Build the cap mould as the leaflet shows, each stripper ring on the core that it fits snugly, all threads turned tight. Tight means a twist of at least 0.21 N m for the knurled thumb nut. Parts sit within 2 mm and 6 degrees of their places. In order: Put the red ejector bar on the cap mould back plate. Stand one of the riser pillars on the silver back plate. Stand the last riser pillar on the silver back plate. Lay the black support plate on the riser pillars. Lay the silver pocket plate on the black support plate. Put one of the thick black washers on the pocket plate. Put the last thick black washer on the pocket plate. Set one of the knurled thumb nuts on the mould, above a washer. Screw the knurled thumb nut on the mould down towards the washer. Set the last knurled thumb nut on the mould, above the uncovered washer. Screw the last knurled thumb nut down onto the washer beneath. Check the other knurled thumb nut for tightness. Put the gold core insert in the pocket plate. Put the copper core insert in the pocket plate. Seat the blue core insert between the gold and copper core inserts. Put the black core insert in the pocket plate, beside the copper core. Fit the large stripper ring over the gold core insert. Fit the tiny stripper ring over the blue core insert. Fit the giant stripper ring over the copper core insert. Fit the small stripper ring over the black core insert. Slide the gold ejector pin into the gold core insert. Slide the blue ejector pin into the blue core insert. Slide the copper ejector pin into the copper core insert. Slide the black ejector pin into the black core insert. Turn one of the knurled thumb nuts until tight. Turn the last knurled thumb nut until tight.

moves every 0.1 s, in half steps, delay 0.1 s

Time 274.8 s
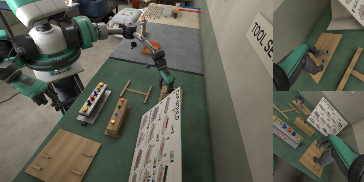C544 R416614354501600501599499486038t514520624i524574625m506574625r490540566l478539560e308579354 L553660424500600499433501574034t515478624i523429625m507429625r490460566l478461559e494606516

L500502500
L499514498502500499500
L501528497503500501500
L502532499
L500526500
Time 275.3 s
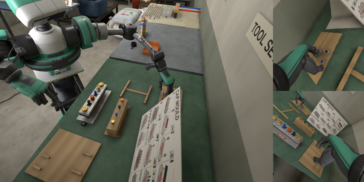C544 R416614354501600501599499486038t514520624i524574625m506574625r490540566l478539560e308579354 L553664424500600500433500575034t515478624i523429625m507429625r490460566l478461559e494608515

L500514500
hold
hold
Lt500498500i501503500m500502500
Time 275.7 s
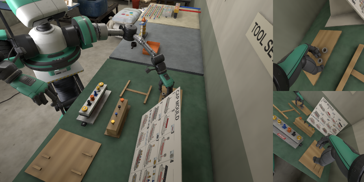C544 R416614354501600501599499486038t514520624i524574625m506574625r490540566l478539560e308579354 L553666424500600500433500574034t515478624i523429625m507429625r490460566l478461559e494609514

Lt500496500i501505500m500505500
Lt500496500i500505500
Lt500496500i500505500m500505500
Lt500496500i500505500m500505500
Lt500496500i500505500m500505500
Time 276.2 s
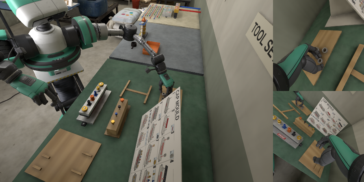C544 R416614354501600501599499486038t514520624i524574625m506574625r490540566l478539560e308579354 L553666424500600500433500574023t515473624i524435625m507434625r490460566l478461559e494609514

Lt500496500i500505500m500505500
Lt500496500i500505500m500505500
Lt500501500i500506500m500502500
Lt500498499i499502499
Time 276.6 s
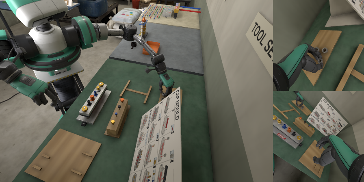C544 R416614354501600501599499486038t514520624i524574625m506574625r490540566l478539560e308579354 L553666424500600500433500574016t515471625i524440626m507439626r490460566l478461559e494609514

Lt500492498i499502499m499502499r500500499l500500499
Lt501488497i499502498m499503498r500500497l501500497
Lt501491498i500502499
Li500503499m500505498r500500497
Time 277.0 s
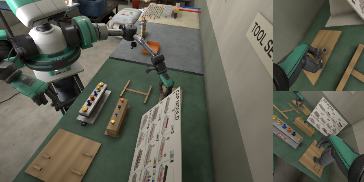C544 R416614354501600501599499486038t514520624i524574625m506574625r490540566l478539560e308579354 L553666424500600500433500574014t515469624i524441625m506439625r490460564l479461558e494609514

Lr500500497l500500498
Lt500493498l500500498
Lr500500497l500500498
L498496501r500500497l500499498
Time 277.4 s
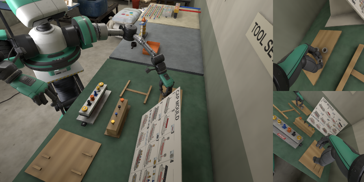C544 R416614354501600501599499486038t514520624i524574625m506574625r490540566l478539560e308579354 L553666424500600500433500574014t516469624i524441625m506439625r490460561l479460555e494609514

L495482498500504500500
L486466494500510500500i499503499r500499498l500499498
L461458484500526500500
L434458474500544500500
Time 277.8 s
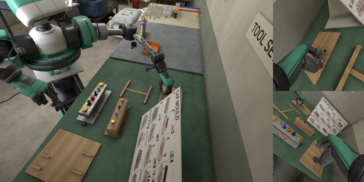C544 R416614354501600501599499486038t514520624i524574625m506574625r490540566l478539560e308579354 L551662423500600500438500578014t515469624i524441625m506439625r490459558l479459553e494607515

L421460470500554500500t500492498r499499499l500499499
L413464469500558500500t500491498i499504499
L409468473500560500500t500490498m500506498l500499499
L406470477498560501500t500489497r500499499
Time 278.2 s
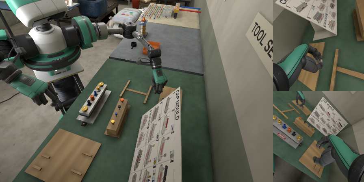C544 R416614354501600501599499486038t514520624i524574625m506574625r490540566l478539560e308579354 L533654416501600500474500597013t515469624i524441625m506439625r490458557l478458552e494605516

L403474483498560501500i499505498
L399476489501560502500m499507497r500499499
L397474495501560502500t501490497e503494496
L394476498499558503500e504494494
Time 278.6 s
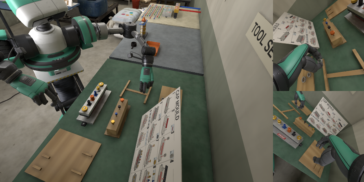C544 R416614354501600501599499486038t514520624i524574625m506574625r490540566l478539560e308579354 L512648413501600500518500598013t515469624i523442625m506439625r490457556l478458551e494605515

L395476500498558501500e505510487
L394480501500560500500e508520476
L396480497501560502500e512522465
L396480493501560502500
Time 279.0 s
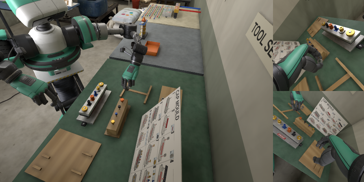C544 R416614354501600501599499486038t514520624i524574625m506574625r490540566l478539560e308579354 L490643413501600499559500581013t515469624i523442625m506440625r490457556l478458551e496607511

L396482488501560502500
L399482485501558502500t500491498i500503500m500505498
L404484480501558502500t500492498i500502500
L406488477500558500500t500493498
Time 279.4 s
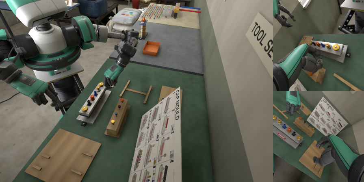C544 R416614354501600500599499486038t514520624i524574625m506574625r490540566l478539560e308579354 L468640410500600499588500548013t515469624i524441625m506440625r490457556l478458551e499616495

L415496477500552500500
L430504481498544501500
L456512488499528503500t500491498i499503499
L478514495501514502500t500490497
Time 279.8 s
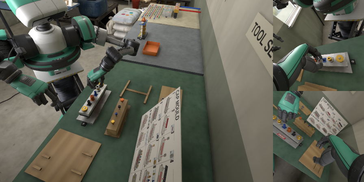C544 R416614353501600501599499486038t514520624i524574625m506574625r490540566l478539560e308579354 L451640405500600499599500513013t515469624i524441626m506440625r490457556l478458551e498621478

L493512499t500491498
Lt500493498
L500502500
hold
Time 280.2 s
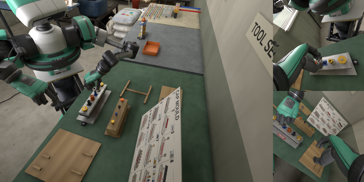C544 R416614354501600501599499486038t514520624i524574625m506574625r490540566l478539560e308579354 L449642404499600499600501509014t515469624i523442625m506440625r490457556l478458551e497622477

Lt500492498i500502499
hold
hold
L498506501
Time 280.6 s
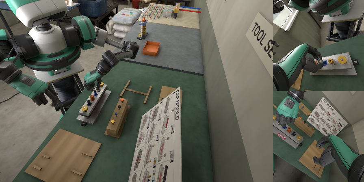C544 R416614354501600501599499486038t514520624i524574625m506574625r490540566l478539560e308579354 L449642404499600499600501509014t515469624i524441625m506440625r490457556l478458551e497622477

L498512501502500499500
L500512500
L500510500
L500508500
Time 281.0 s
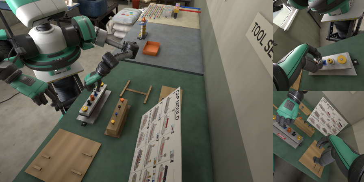C544 R416614354501600501599499486038t514520624i524574625m506574625r490540566l478539560e308579354 L449644404499600500600501509014t515469624i524441625m506440625r490457556l478458551e497623477

L500508500
hold
hold
hold
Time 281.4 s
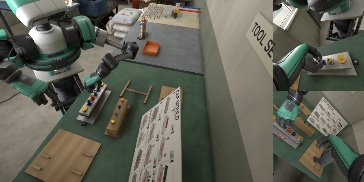C544 R416614354501600501599499486038t514520624i524574625m506574625r490540566l478539560e308579354 L449645404499600500600501509014t515469624i524442625m506440625r490457556l478458551e497624478

L500514500
L500528500
L500528500
L500522500e500500504
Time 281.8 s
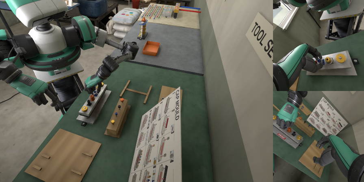C544 R416614354501600501599499486038t514520624i524574625m506574625r490540566l478539560e308579354 L449650404499600500600501509014t515469624i524442625m506440625r490457556l478458551e496625479

hold
L500502500
hold
Lt500491498
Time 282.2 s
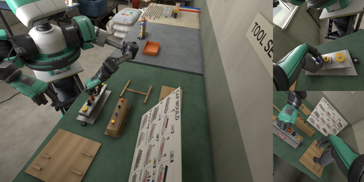C544 R416614354501600501599499486038t514520624i524574625m506574625r490540566l478539560e308579354 L449651404500600500600500509013t515469624i524442625m506440625r490457556l478458551e497625479

Lt501490497i499503499m500506497
Lt501489497i499504499
hold
hold
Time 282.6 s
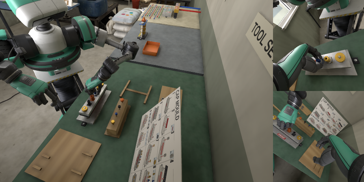C544 R416614354501600501599499486038t514520624i524574625m506574625r490540566l478539560e308579354 L449651404500600500600500509013t515469624i523442625m506440625r490457556l478458551e497625479

hold
hold
hold
hold
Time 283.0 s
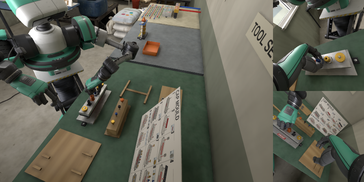C544 R416614354501600501599499486038t514520624i524574625m506574625r490540566l478539560e308579354 L449651404500600500600500509013t515469624i523442625m506440625r490457556l478458551e497625479

hold
hold
hold
hold
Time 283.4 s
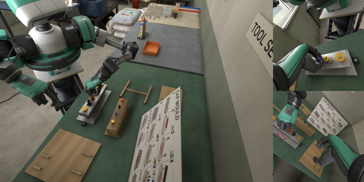C544 R416614354501600501599499486038t514520624i524574625m506574625r490540566l478539560e308579354 L449651404500600500600500509013t515469624i523442625m506440625r490457556l478458551e497625479

hold
hold
hold
hold
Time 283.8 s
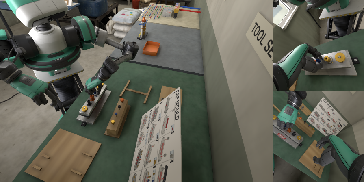C544 R416614354501600501599499486038t514520624i524574625m506574625r490540566l478539560e308579354 L449651404500600500600500509013t515469624i523442625m506440625r490457556l478458551e497625479

hold
hold
hold
hold
hold
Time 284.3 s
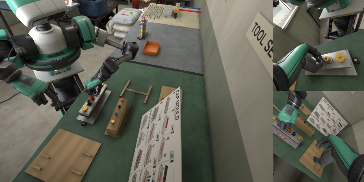C544 R416614354501600501599499486038t514520624i524574625m506574625r490540566l478539560e308579354 L449651404500600500600500509013t515469624i523442625m506440625r490457556l478458551e497625479

L500502500501500502500t500494499i500502500m500503499
Lt500499500i500501500m500501500
Lt500501500i500499500m500499500
L500502500t500502500i500498500m500499500
Lt500502500i500497500m500498500
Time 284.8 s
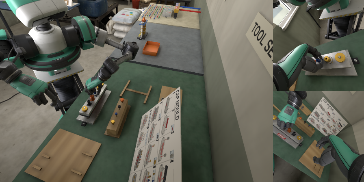C544 R416614354501600501599499486038t514520624i524574625m506574625r490540566l478539560e308579354 L449651404499600500600501509015t515470624i524441626m506439625r490457556l478458551e497625479

Lt500503500i500497500m500497500
Lt500507500i500492500m500494500r500502502l500501501
Lt500508500r500502506l501502505
Lr500500505l500501503
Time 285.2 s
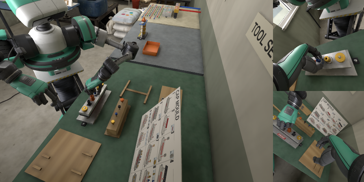C544 R416614354501600501599499486038t514520624i524574625m506574625r490540566l478539560e308579354 L449651404499600500600501509023t515473624i524435625m506434625r490459557l478459552e497625479

Lt500506501i500497500r500501503l501502505
L501492502r500500502l500501504
L500474500r500500502
L509456500500496500500t500498500r500500502
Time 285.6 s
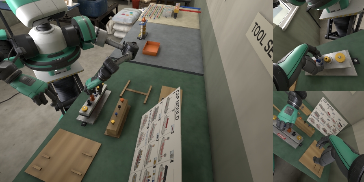C544 R416614354501600501599499486038t514520624i524574625m506574625r490540566l478539560e308579354 L449650404499600501600501509033t515480625i524431626m506432625r490459562l478461557e497624479

L526448503500488500500t500495500i500501500r500500502l501500502
L551456504500476500500t500502500i500494500m500493500r500500502l501500501
L579474506500462500500t500504500i500493500m500492500r500500502
L600492509500452500500
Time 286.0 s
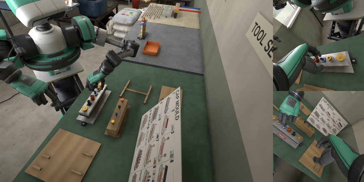C544 R416614353501600501599499486038t514520624i524574625m506574625r490540566l478539560e308579354 L457640405499600500597501522035t515478625i524429626m506429625r490459565l479461559e499619485

L605506511500452500500
L605512509500454500500
L602516508502454499500r500500501e497474557
L602520508501454497500
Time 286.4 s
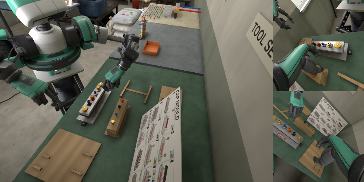C544 R416614354501600501599499486038t514520624i524574625m506574625r490540566l478539560e307579354 L480642407498600500583501555043t515482625i524424626m506424625r490459565l479461559e498614499

L602522508499454498500
L601524511500456500500
L601524511500458500500
L600522509501458497500
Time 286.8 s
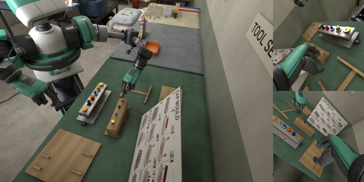C544 R416614354501600501599499486038t514520624i524574625m506574625r490540566l478539560e307579354 L502647410498600500560501580043t515482625i524424626m506424625r490459566l479461559e497612506

L602522508501456497500
L602520508499456498500
L602518508499458498500
L601514506501458497500
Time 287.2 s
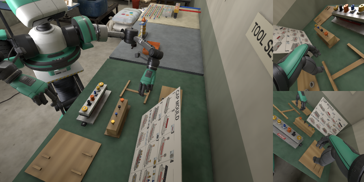C544 R416614354501600501599499486038t514520624i524574625m506574625r490540566l478539560e307579354 L527652412499600499527501596043t515482625i524424626m506424625r490459566l479461559e497612507

L603508505501458497500
L604504503499460498500
L603500501499462498500e507502465
L594506501502464499500
